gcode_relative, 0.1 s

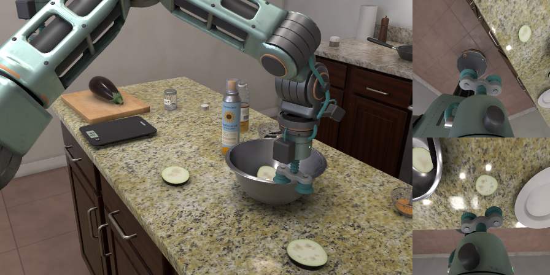R 394 -616 163, 0 -1 -100, -42 -91 1, 40. L 456 -53 363, 0 0 -100, 0 -100 0, 40. Camera -265 -697 540, 86 32 -40, 35 -94 0

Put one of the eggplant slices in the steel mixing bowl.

T1 G91 G1 X0.9 Y-7.3 Z-21.6 A-0.1 B0.0 C-2.3 S40.0
